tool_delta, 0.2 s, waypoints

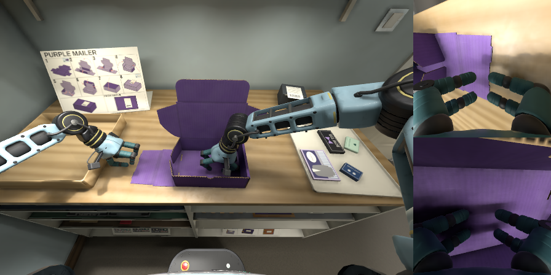R 35 507 293, -24 97 1, -97 -24 1, 36, tips 18 -26 111, 19 26 110, -19 26 110, -19 -27 111. L -270 478 301, 50 87 -1, -87 50 3, 16, tips 19 16 109, 19 -16 109, -19 -16 109, -19 16 109. Base. Head 0 49. Camera 511, 0 75 66, 100 0 0

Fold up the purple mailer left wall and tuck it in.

R500497510500500500506t500489505i500501499m500500500r500494504 L500502503500500500501t500500499i500500499m500500500r500500500 B500500500 E500499
